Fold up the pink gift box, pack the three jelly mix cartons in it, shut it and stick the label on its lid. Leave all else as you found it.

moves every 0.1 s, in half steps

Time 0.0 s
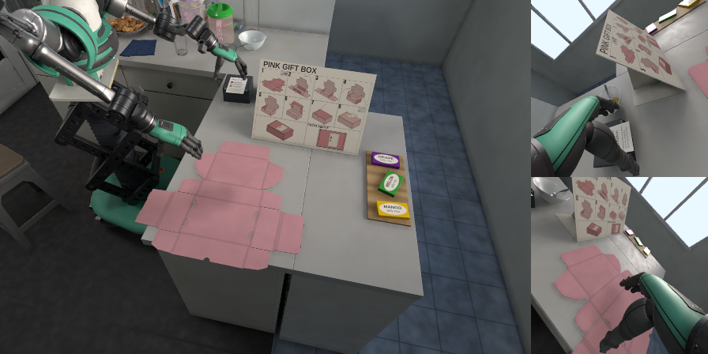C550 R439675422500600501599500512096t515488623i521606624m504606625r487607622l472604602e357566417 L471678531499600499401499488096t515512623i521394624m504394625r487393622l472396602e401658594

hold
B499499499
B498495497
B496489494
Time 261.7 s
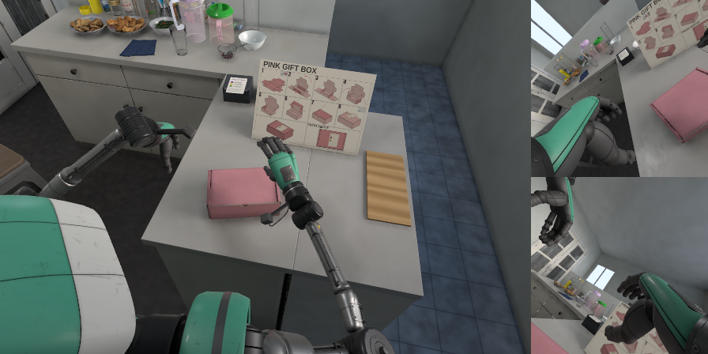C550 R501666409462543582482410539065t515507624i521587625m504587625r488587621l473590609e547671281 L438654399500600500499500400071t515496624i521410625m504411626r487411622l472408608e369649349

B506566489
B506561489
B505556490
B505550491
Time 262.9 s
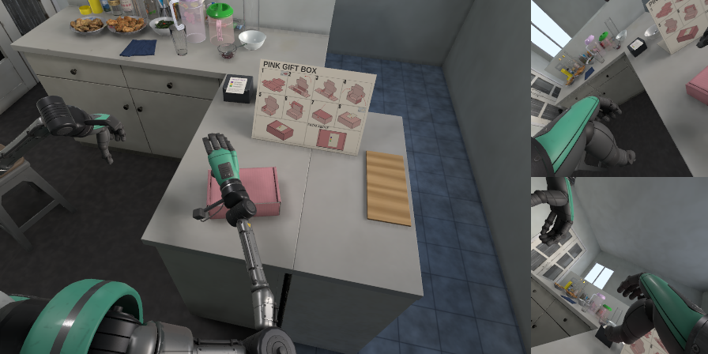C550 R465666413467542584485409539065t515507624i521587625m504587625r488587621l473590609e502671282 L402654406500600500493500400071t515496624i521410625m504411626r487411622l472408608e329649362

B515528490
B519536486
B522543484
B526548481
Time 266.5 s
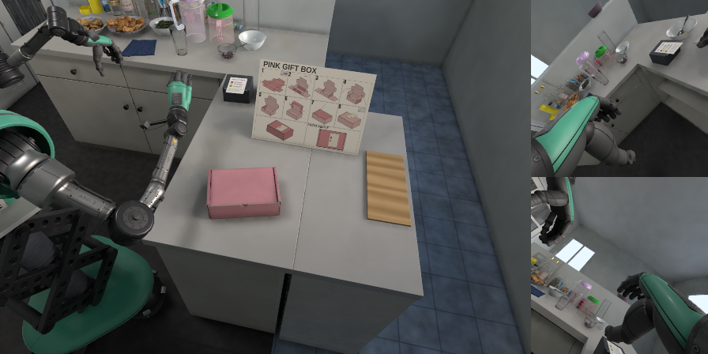C550 R430666494499542591500409542065t515507624i521587625m504587625r488587621l473590609e420671358 L369654510500600500458500409071t515496624i521410625m504411626r487411622l472408608e286649494

B542522483
B541522484
B540521485
B539520485
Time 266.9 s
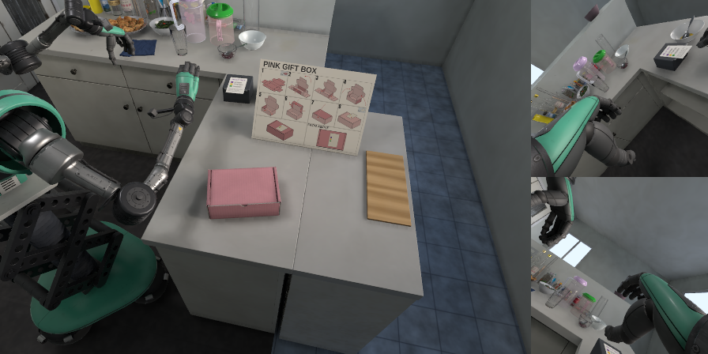C550 R435666509503543590502410543065t515507624i521587625m504587625r488587621l473590609e418671373 L375654528500600500454500411071t515496624i521410625m504411626r487411622l472408608e291649515

B538519485
B535518486
B533518487
B531517488
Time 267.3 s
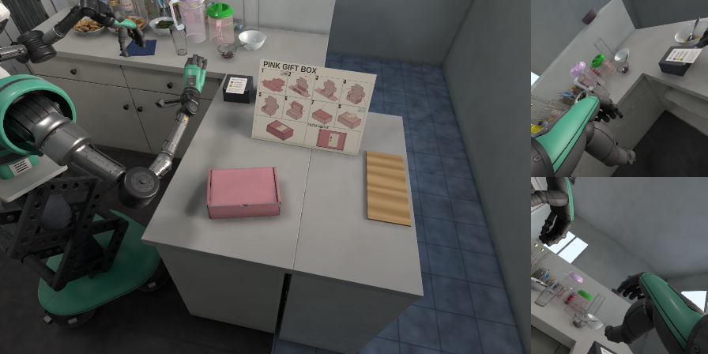C550 R441666520507543590504410542065t515507624i521587625m504587625r488587621l473590609e418671386 L382655542500600500450500413071t515496624i521410625m504411626r487411622l472408608e297649533

B528515489
B525513490
B522511491
B519510493
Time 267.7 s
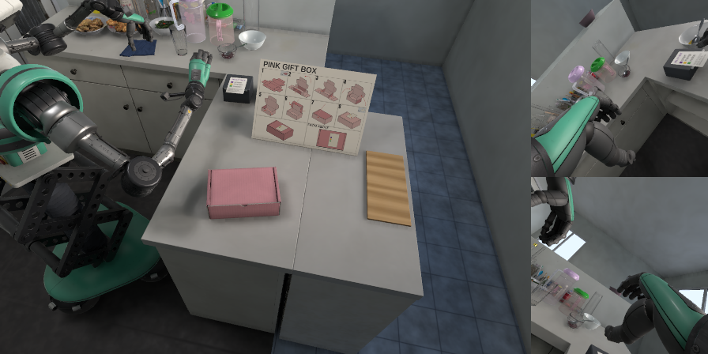C550 R445666529510543590505410542065t515507624i521587625m504587625r488587621l473590609e418671395 L386654552500600500447500415071t515496624i521410625m504411626r487411622l472408608e301649546

B515508494
B512506495
B508504497
B504503499
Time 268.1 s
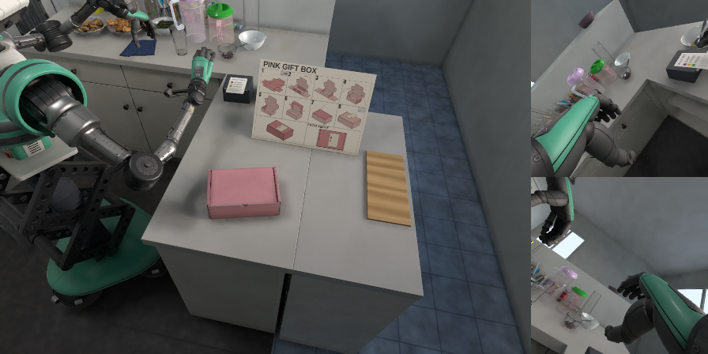C550 R447666533511543590506410542065t515507624i521587625m504587625r488587621l473590609e418671399 L388654557500600500446500416071t515496624i521410625m504411626r487411622l472408608e304649552

hold
hold
hold
hold
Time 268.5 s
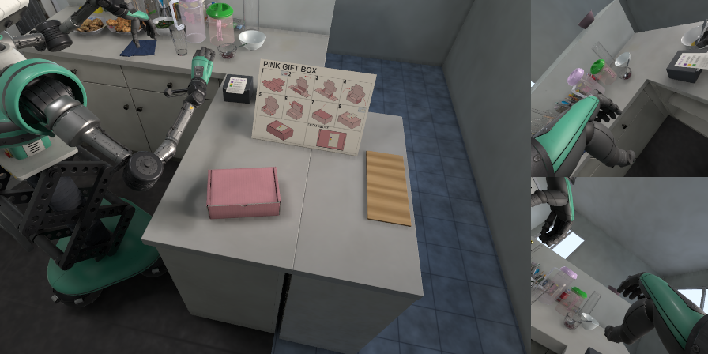C550 R446666533511542590505409542065t515507624i521587625m504587625r488587621l473590609e418671400 L388654557500600500446500416071t515496624i521410625m504411626r487411622l472408608e303649553

hold
Rt501499500m500499500
Rt500495501i498505501m500488496r500493499l500499500
Rt500489501i496511501m501466479r500476491l502481501
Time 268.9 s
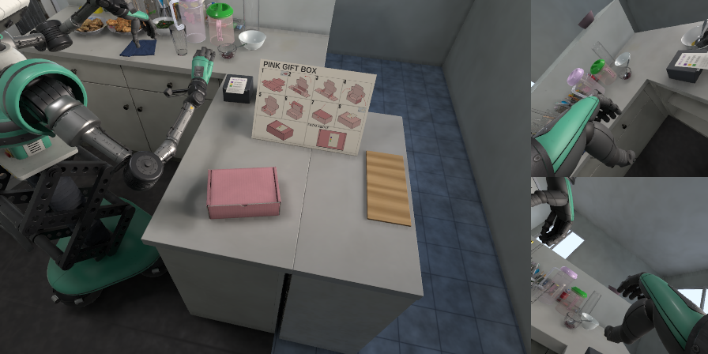C550 R446666533511542590506409542065t515505624i521588625m504583625r488586621l473589609e418671400 L388654557500600500446500416071t515496624i521410625m504411626r487411622l472408608e303649553

Rt500484499i495513499m502461461r501458469l506456487
Rt500486498i496513497m502472459r502461455l506453465
Ri498508498r501479458l504471454
Rr501494479l500492466
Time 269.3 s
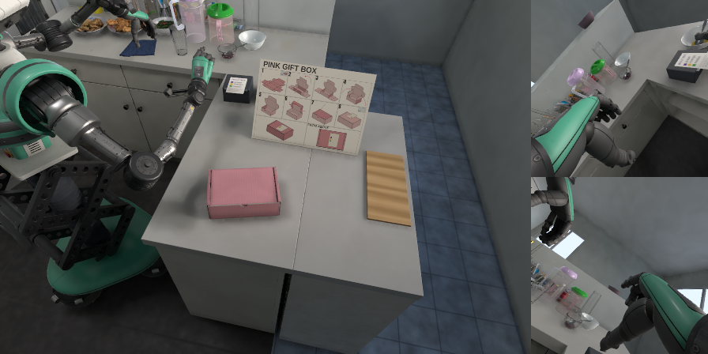C550 R446666533511542590506409542071t515488623i515605624m506544581r489540577l479537577e418671400 L388654557500600500446500416071t515496624i521410625m504411626r487411622l472408608e303649553

Rm500499494l500502486
Rm500500496r501500498l501500496
R504502498t501505502i500495502r500501495l501501496
R513504491t501511502i500489502r500501496
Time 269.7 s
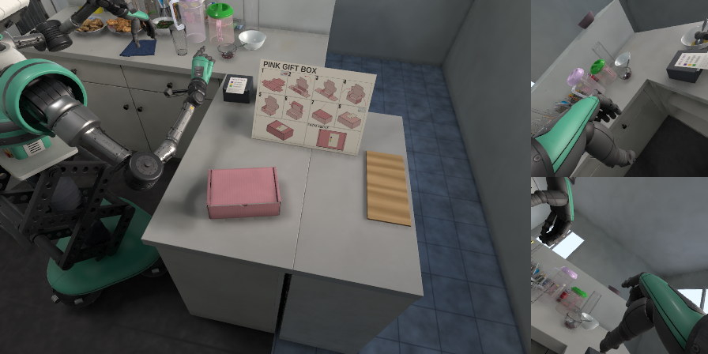C550 R447666533511542590506409542070t515488623i515605624m506543575r490540569l479538562e418671400 L388654557500600500446500416071t515496624i521410625m504411626r487411622l472408608e303649553

R519508487t500511501i499489501l500501498
R521508484t500512500i500488500
R521508484t500510500i500489500
R519508487t500511500i500488500
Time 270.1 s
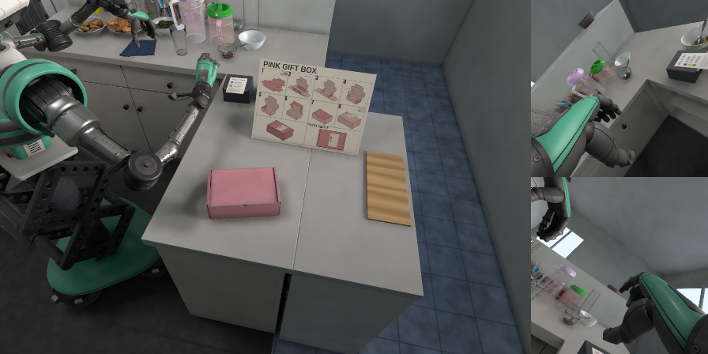C550 R451668530511542590506409542047t515503625i515589625m506543575r490540567l479539560e418670398 L388654557500600500446500416071t515496624i521410625m504411626r487411622l472408608e303649553

R519510487t500513500i500488500
R521510486t500511500i500489500
R521508486t500510500i500495500
R519508487t500507500i500495500
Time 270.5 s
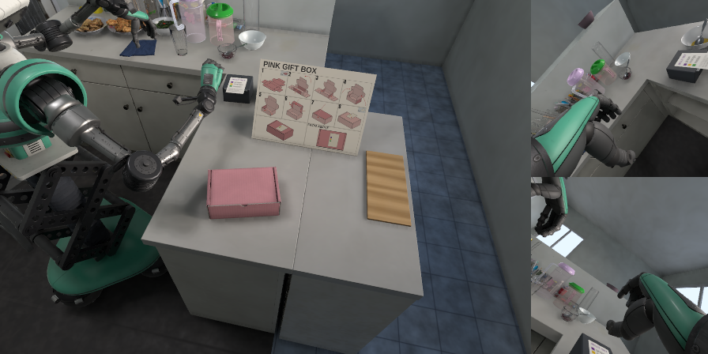C550 R455670527511543590506409542027t515517625i515575626m506543575r490540567l479539560e418668397 L388654557500600500446500416071t515496624i521410625m504411626r487411622l472408608e303649553

R519508487t500501499i500495499m500500499r500500499
R521510486t501511498i502483497m500500497r500500497l500500498
R519510487t500499500i500499500m500501500r500500499l500499500
R517512487t500509499i500493499m500500499r500500499l500500499
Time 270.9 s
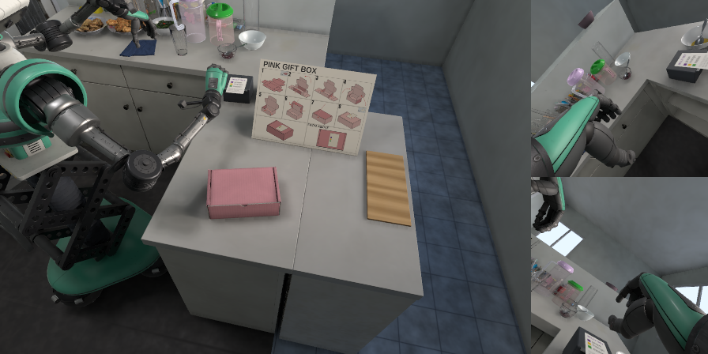C550 R460673524511542590506409542014t516525624i516564624m506543573r490540565l479539558e419667396 L388654557500600500446500416071t515496624i521410625m504411626r487411622l472408608e303649553

R517514487t499497501i498507501m500500501r500500501l500500501
R517516489i499505501r500500501
R515516489
R515516489
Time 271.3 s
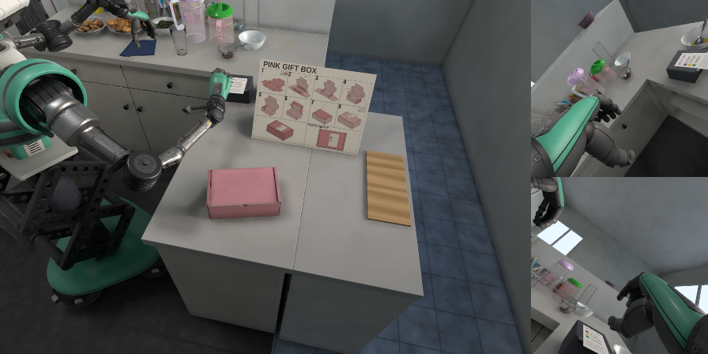C550 R463676521511542590506409542020t515522624i515571626m507543574r490540566l478539559e419667396 L388654557500600500446500416071t515496624i521410625m504411626r487411622l472408608e303649553

R515518489
R513520491
R513520491
R515518489
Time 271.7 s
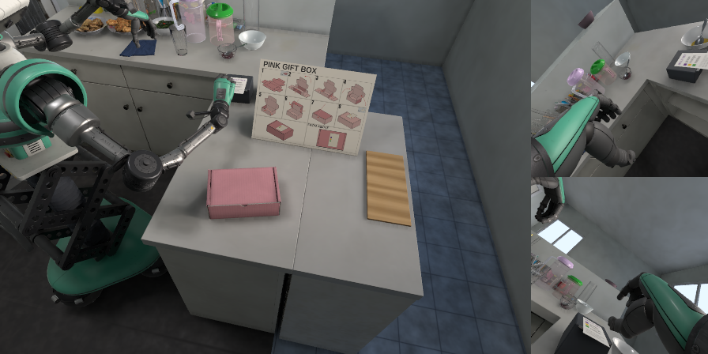C550 R466680519511542590506409542020t515522625i515572626m507543574r490540566l478539559e419668397 L388654557500600500446500416071t515496624i521410625m504411626r487411622l472408608e303649553

R515518489
R513518491
R515518491500502500500
R515518489
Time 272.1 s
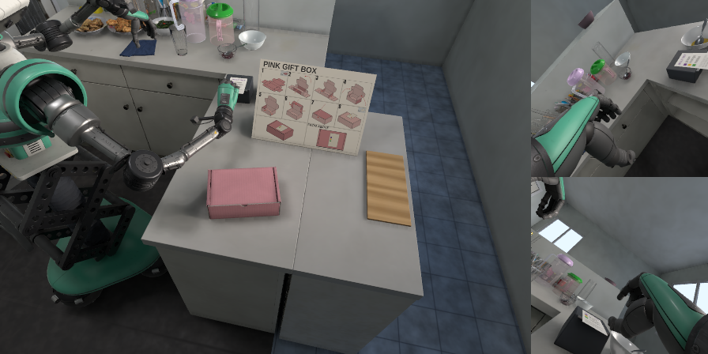C550 R470684517511542590506409542020t515522625i515572626m507543574r490540566l478539559e419668397 L388654557500600500446500416071t515496624i521410625m504411626r487411622l472408608e303649553

R509514491
R504506496
hold
R500500500
hold
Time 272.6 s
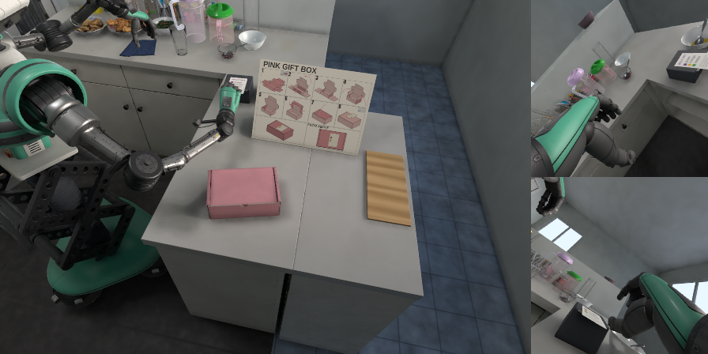C550 R471686516512542590506409542020t515522625i515572626m507543574r490540566l478539559e419669398 L388654557500600500446500416071t515496624i521410625m504411626r487411622l472408608e303649553

R503516514t500504499i500496499
R507548538t501508498i501492498m500500498r500500498l500500498
R508564554t500505500i500495500m500500501r500500501l501500500
R508560556t500502500i500498500m499500500r500501500
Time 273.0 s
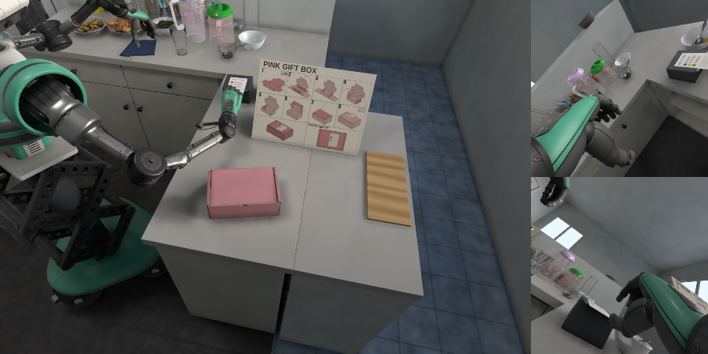C550 R472695523511542590506409542012t515528623i516566624m507543573r490540565l478539558e418674407 L388654557500600500446500416071t515496624i521410625m504411626r487411622l472408608e303649553

R506540550t501506499i501494499m500500498r500501498l500500499
R503518544t500499500i499500500m500500501r500500501l500500501
R505502538t500503499i500496499m500501500r500499500l500500499
R505498536t499497501i499503501m500500502r500500502l500500501
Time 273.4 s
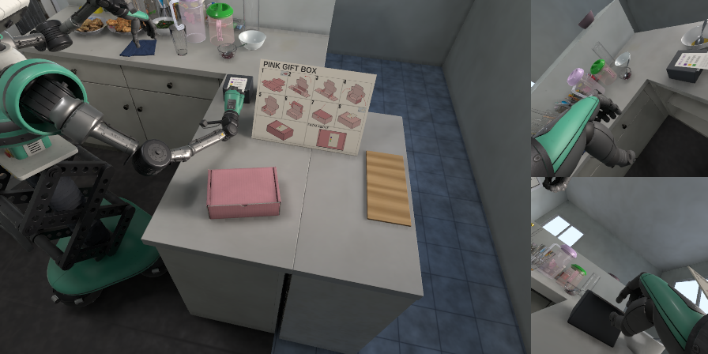C550 R473700533511542590506409542009t515529623i515564625m506543573r490540566l479539559e418677419 L388654557500600500446500416071t515496624i521410625m504411626r487411622l472408608e303649553

R504500528t500502500i500498500r500501500
R503500514t501506499i501495499m500500498r500501498l500500498
Rt500498501i500501501m500500501r500499500l501500500
Rr500499501
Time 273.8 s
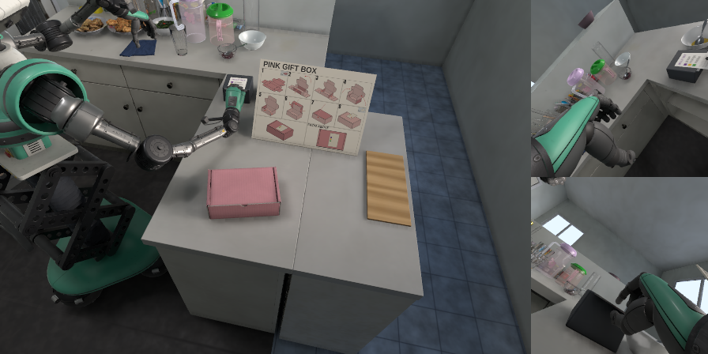C550 R474700537511543590506409542005t516532623i516562624m506543573r490541565l479539558e419677423 L388654557500600500446500416071t515496624i521410625m504411626r487411622l472408608e303649553

Rt499501501i499499501m500500502l500500502
Ri500494500l500500501
Rt500506500
Rt500505500i501494500
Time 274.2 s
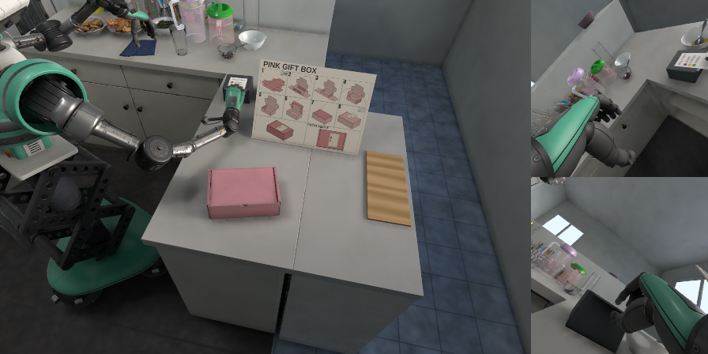C550 R474700537511543590506409542003t515533624i516560626m506543575r490540566l479539560e419677423 L388654557500600500446500416071t515496624i521410625m504411626r487411622l472408608e303649553

Rt500504500i501494500
Rt500504500i501494500
Rt500504500i501494499
Rt500504500i500499499
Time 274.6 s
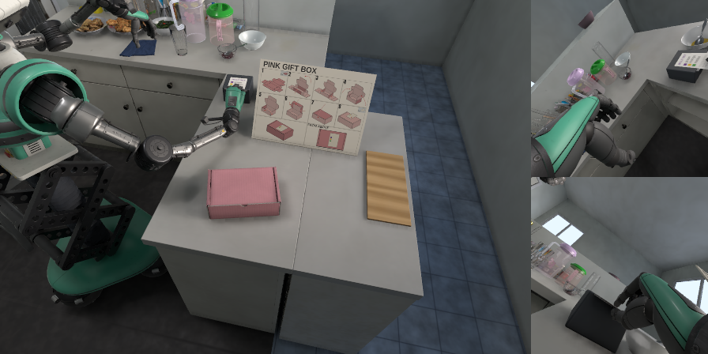C550 R474700537512542590506409542000t515538624i516555626m506543575r490540566l479539560e419677423 L388654557500600500446500416071t515496624i521410625m504411626r487411622l472408608e303649553

Rt500505500
Rt500502499i500496499
Rt501506497i502489497m500500498r500501498l500500499
Rt501510496i503484495m500500497r500500497l500500497
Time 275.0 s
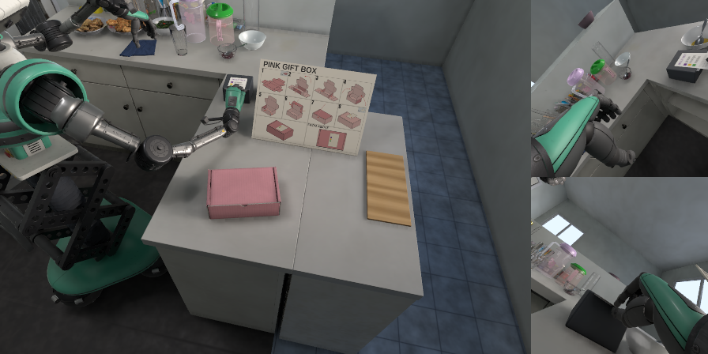C550 R474700537511542590506409542000t515540624i516554626m506543574r490540566l479539559e419677423 L388654557500600500446500416071t515496624i521410625m504411626r487411622l472408608e303649553

Rt501513495i503483493m500500497l501500497
Ri502485494m500500497r500500497
R498496500m500500497r500500497l501501498
R498490500m500500497r500500497l501500498
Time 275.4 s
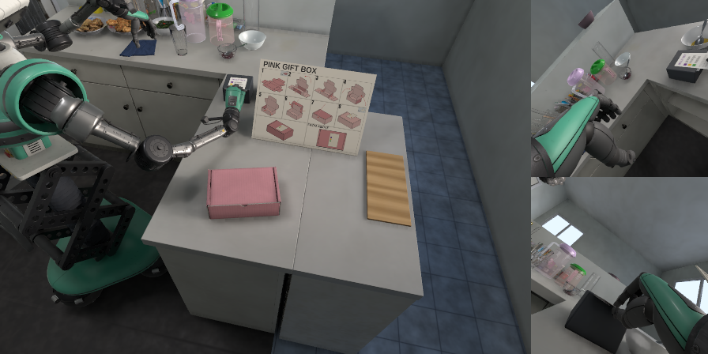C550 R474700537512542590506409542000t515540624i516552626m507543570r490540562l479539556e419677423 L388654557500600500446500416071t515496624i521410625m504411626r487411622l472408608e303649553

R498482498m500500497r500500497l500500498
R498476498m500500497r500500497l500500498
R500462496
R497442490m500500497r500501498l500501498
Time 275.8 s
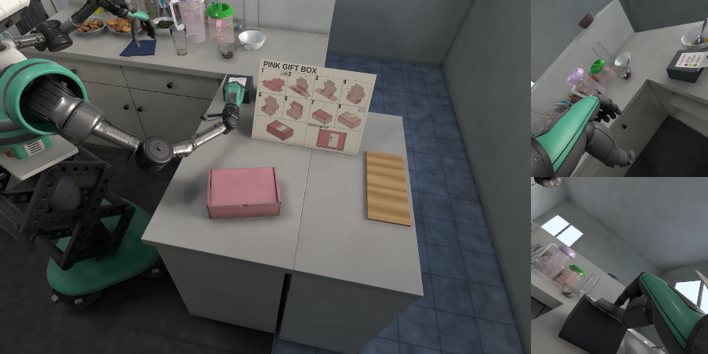C550 R474695537512543590506410542000t515541623i517551625m507543567r490540559l479540554e420675420 L388654558500600500446500416071t515496624i521410625m504411626r487411622l472408608e303649553

R497428484
R496424478
R495436464t502511496m500501498r499501498l500501499
R492456446
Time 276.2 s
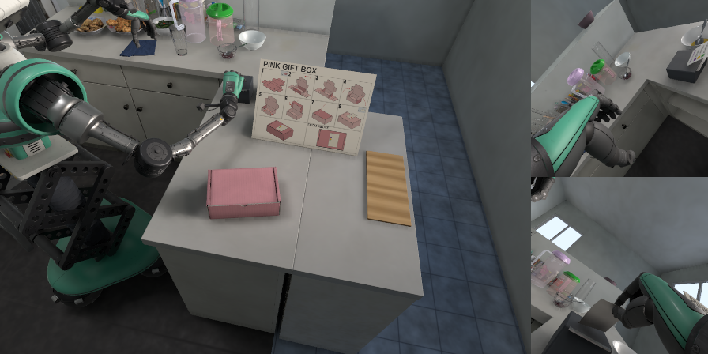C550 R473680531512543590506410542000t515541623i517551625m507544564r490541557l479541552e422669410 L388654557500600500446500416071t515496624i521410625m504411626r487411622l472408608e303649553

R489472433
R488484423m500501499r500502499l500501499
R488490421
R488490421
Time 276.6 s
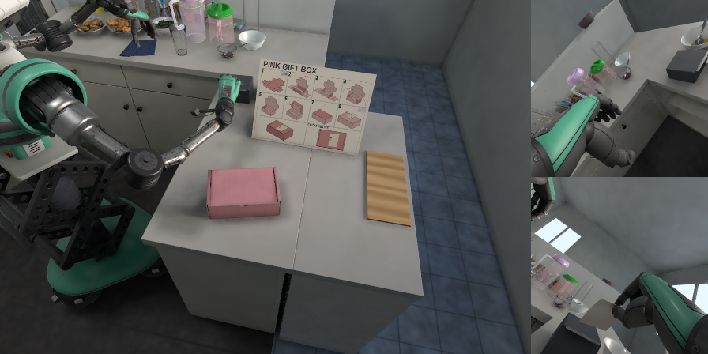C550 R471676515512543590506410542000t515541623i517551625m507545562r490543556l478542551e420664394 L388654557500600500446500416071t515496624i521410625m504411626r487411622l472408608e303649553

R488490421
R488492421502498500500
R488490421
R490490421
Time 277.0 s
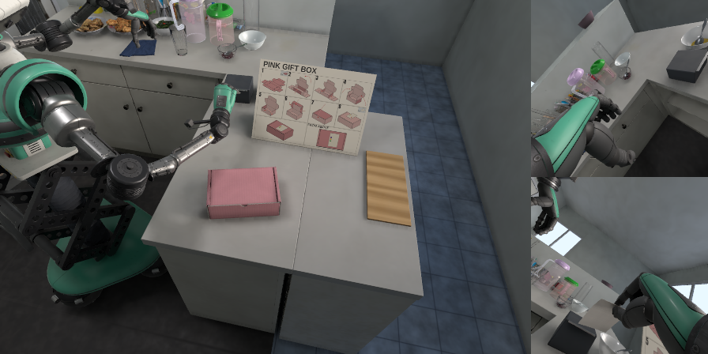C550 R469674498512542590506409542000t515541623i517551625m507545562r490543556l478542551e415657381 L388654557500600500446500416071t515496624i521410625m504411626r487411622l472408608e303649553

R493492436
R497496466
hold
hold
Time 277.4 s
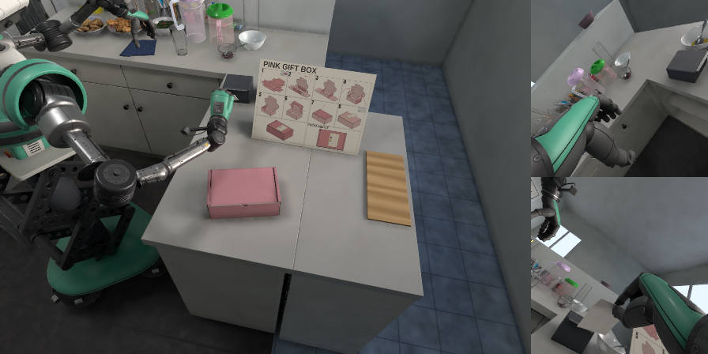C550 R468672490512542590506409542000t515541623i517551625m507545562r490543556l478542551e411655376 L388654557500600500446500416071t515496624i521410625m504411626r487411622l472408608e303649553

hold
hold
hold
R500500500 B498498499
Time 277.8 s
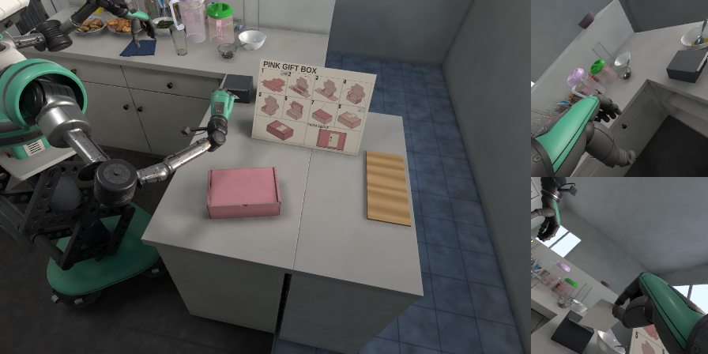C550 R468673489512542590506409542000t515541623i517551625m507545562r490543556l478542551e411655376 L388654557500600500446500416071t515496624i521410625m504411626r487411622l472408608e303649553

B494494496
B489489494
R500500494500500500500 B485485491
B481481489
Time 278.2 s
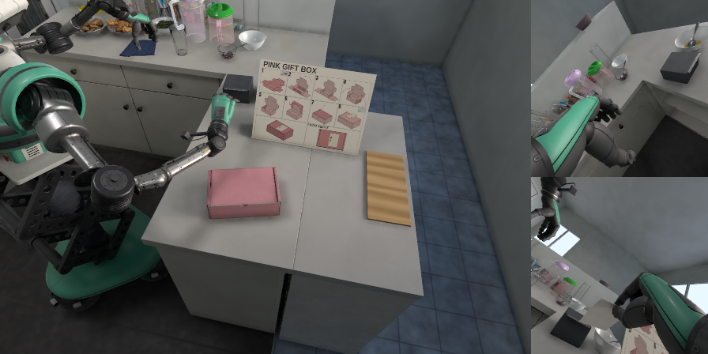C550 R469673481513542590506409542000t515541623i517551625m507545562r490543556l478542551e410655368 L391654550500600500445500417071t515496624i521410625m504411626r487411622l472408608e306649547

R500498496 B477477486
B473474485
B470472483
B468469481
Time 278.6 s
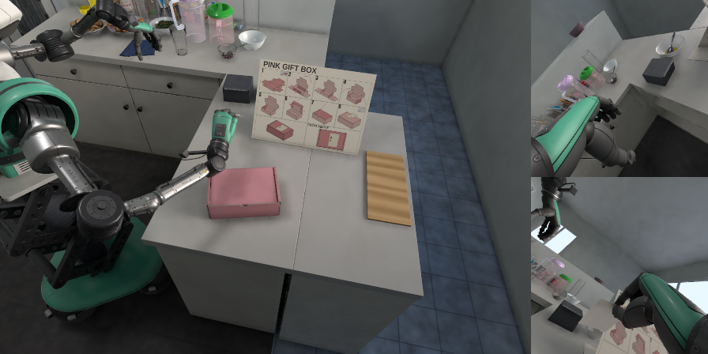C550 R473673458517543589508410542000t515541623i517551625m507545562r490543556l478542551e409655348 L398655531500600500441500419071t515496624i521410625m504411626r487411622l472408608e313649531

B466467480
B464466479
B463465479
B463464479
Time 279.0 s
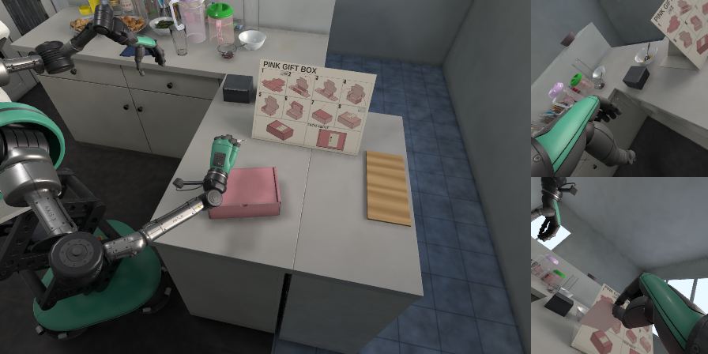C550 R476673427523542588511409541000t515541623i517551625m507545562r490543556l478542551e405655321 L406654504500600500436500423071t515496624i521410625m504411626r487411622l472408608e321649510

B464465479
B465466479
Rt503511496 B467467481
B469469482
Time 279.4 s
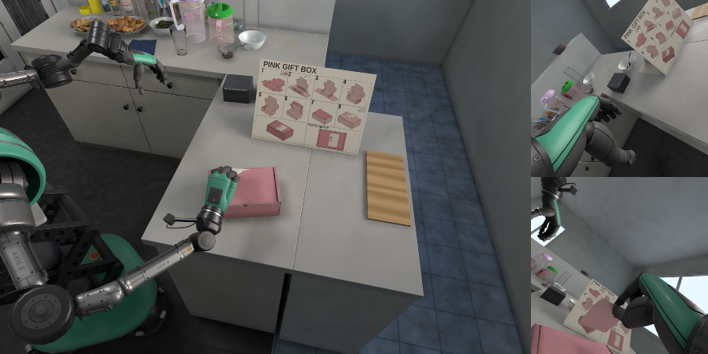C550 R478673396528542586513409540000t515541623i517551625m507545562r490543556l478542551e400655294 L412654477500600500432500427071t515496624i521410625m504411626r487411622l472408608e328649488

B471473483
B474476485
B478478487
B482482489
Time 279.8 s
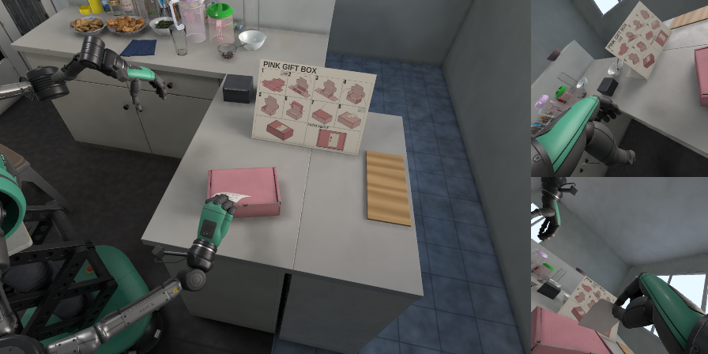C550 R477672372532542585515409539000t515541623i517551625m507545562r490543556l478542551e396655275 L415654457500600500428500430071t515496624i521410625m504411626r487411622l472408608e332649472

B486487492
B491491495
B495495497
B499495498
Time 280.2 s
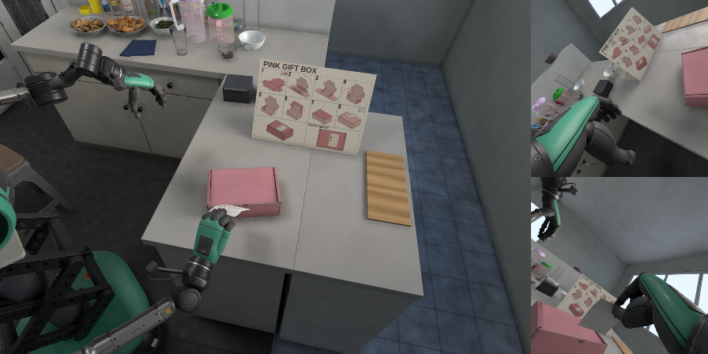C550 R477673363534542584516409539000t515541623i517551625m507545562r490543556l478542551e393655267 L417654449500600500427500432071t515496624i521410625m504411626r487411622l472408608e333649465

B501489497
B502480493
B503470490
B504461487
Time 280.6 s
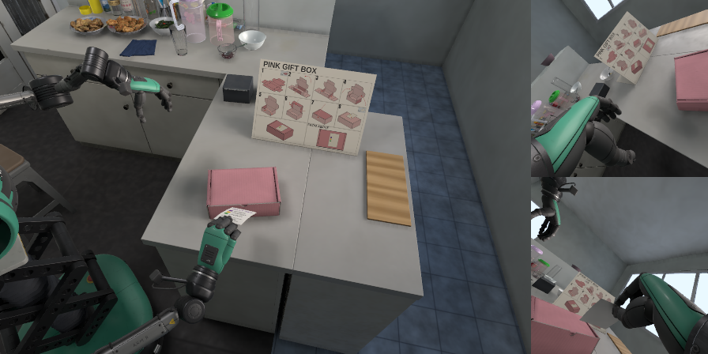C550 R482672355536543583516410539000t515541623i517551625m507545562r490543556l478542551e397655260 L424654442500600500426500433071t515496624i521410625m504411626r487411622l472408608e341649459

B504454485
B504449483
B504447482
R500500498 B504446481
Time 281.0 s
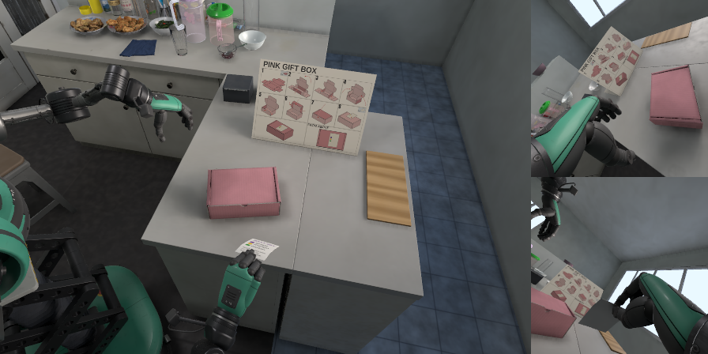C550 R497673331539542581519409538000t515541623i517551625m507545562r490543556l478542551e407655241 L443654420500600500422500437071t515496624i521410625m504411626r487411622l472408608e361649442

B504447482
B504451483
B504457485
B503464488
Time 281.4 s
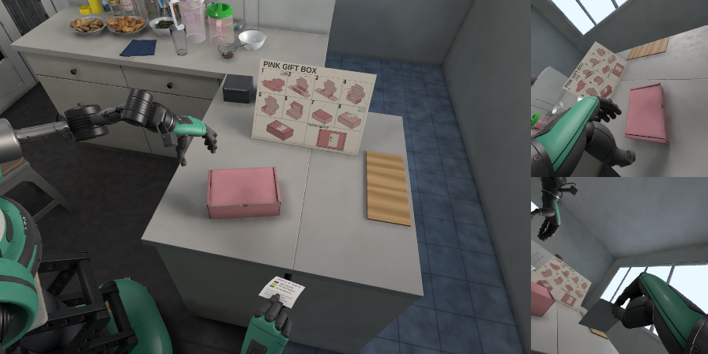C550 R510673306543542580521409537000t515541623i517551625m507545562r490543556l478542551e416655221 L461654398500600500419500441071t515496624i521410625m504411626r487411622l472408608e380649425

B502473491
B502483494
hold
hold
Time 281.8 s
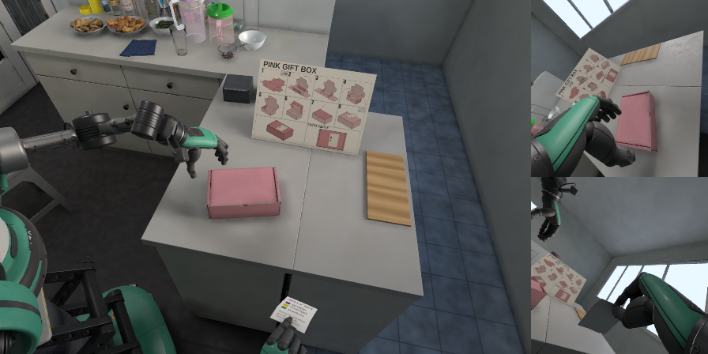C550 R515673296545542579521409536000t515541623i517551625m507545562r490543556l478542551e419655213 L467654389500600500418500442071t515496624i521410625m504411626r487411622l472408608e387649418

hold
hold
hold
hold
